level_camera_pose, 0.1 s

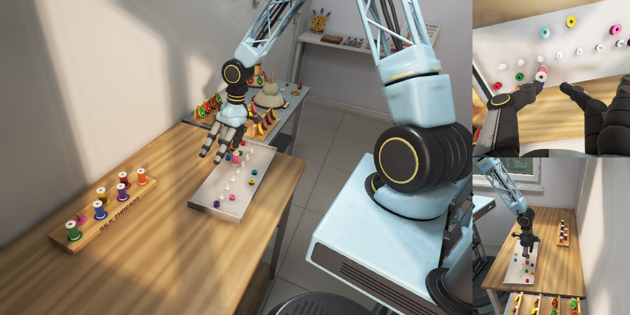R 21 609 921, -2 100 -3, -57 -4 -82, 33, tips 0 -29 175, 30 124 157, 0 27 178, -30 125 157. Camera 713, 4 58 81, 100 -6 0
R505652480498600497443496418033t500500500i500500500m500500500r500500500

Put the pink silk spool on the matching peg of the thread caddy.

R510654483498600497443496418033
